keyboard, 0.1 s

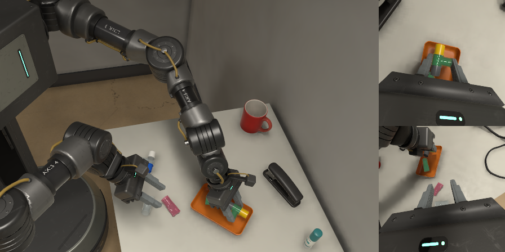R -4 933 470, 70 71 -10, -14 0 -99, 41. L 218 1029 479, 42 87 -26, -52 0 -86, 44. Camera 1077, 7 80 60, 100 -8 0

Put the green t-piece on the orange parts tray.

L> f7 x10
